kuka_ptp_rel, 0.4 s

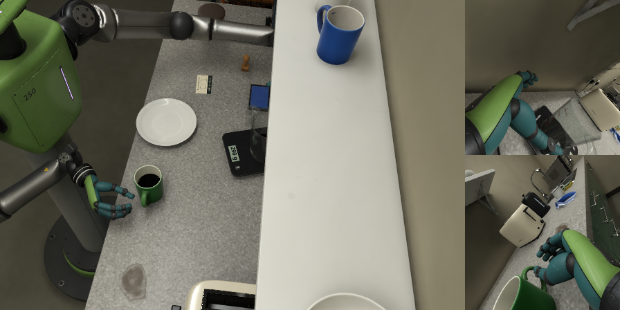R joints -14 19 -55 131 -82 -78 158, 372 -93 986, 94 32 -10, 32 -95 0, 17, tips 14 31 124, 21 63 125, 4 63 125, -12 64 122, -27 65 109. L joints 47 52 -30 49 133 -66 -1, 653 425 1059, 7 -97 -23, -100 -8 2, 96, tips 15 28 114, 21 -121 114, 4 -122 116, -12 -122 112, -28 -117 93. Camera 798 -484 2040, -18 52 -83, 91 41 6

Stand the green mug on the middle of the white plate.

R: PTP_REL {A1 0.40, A2 -0.33, A3 0.24, A4 -0.85, A5 0.27, A6 0.25, A7 0.34}
R: GRIP(17.2)
